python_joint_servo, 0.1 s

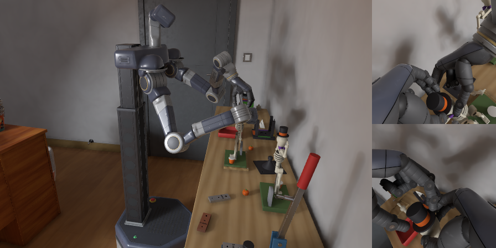R joints 38 41 -31 82 90 -90 13, 496 -112 260, -41 81 -42, 90 44 0, 29, tips 17 23 124, 26 68 125, 7 66 125, -10 43 55, -22 42 51. L joints -17 69 -39 84 19 -110 44, 492 -108 305, 0 0 -100, -97 23 0, 37, tips 15 -21 125, 24 -73 125, 7 -73 125, -10 -40 66, -21 -39 59. Torso joints 601. Base. Camera 434 -1328 648, -16 92 -35, 98 18 1
right.servo_j([0.661, 0.712, -0.549, 1.435, 1.575, -1.565, 0.232])
right.gripper.move(0.029)
right.move_thumb(0.017, 0.023, 0.124)
right.move_index(0.026, 0.068, 0.125)
right.move_middle(0.007, 0.066, 0.125)
right.move_ring(-0.010, 0.043, 0.055)
right.move_little(-0.022, 0.042, 0.051)
left.servo_j([-0.293, 1.207, -0.688, 1.465, 0.334, -1.922, 0.769])
left.gripper.move(0.037)
left.move_thumb(0.015, -0.021, 0.125)
left.move_index(0.024, -0.073, 0.125)
left.move_middle(0.007, -0.073, 0.125)
left.move_ring(-0.010, -0.040, 0.066)
left.move_little(-0.021, -0.039, 0.059)
torso.move(0.601)
base.move(0.000, 0.000, 0.000)

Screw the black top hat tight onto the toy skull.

right.servo_j([0.661, 0.709, -0.548, 1.436, 1.573, -1.561, 0.231])
right.gripper.move(0.014)
right.move_thumb(0.020, 0.064, 0.107)
right.move_index(0.021, 0.046, 0.117)
right.move_middle(0.006, 0.051, 0.119)
left.servo_j([-0.303, 1.211, -0.692, 1.454, 0.316, -1.935, 0.796])
left.move_index(0.023, -0.073, 0.125)
